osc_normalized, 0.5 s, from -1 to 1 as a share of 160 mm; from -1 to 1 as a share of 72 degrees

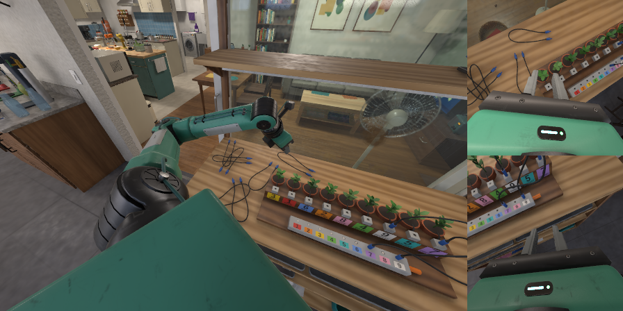R 474 -297 174, 65 14 -74, 20 -98 0, 31. L 545 300 292, 55 -12 -83, -20 -98 1, 30. Base. Head 51 43. Camera 106 65 684, 46 57 -69, 78 -63 0

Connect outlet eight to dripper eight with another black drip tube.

[0.002, 0.005, 0.001, 0.000, 0.000, 0.000, 0.43, 0.001, 0.007, -0.002, -0.002, 0.000, 0.000, 0.45, -0.296, 0.619, 0.024, 0.000, 0.000]
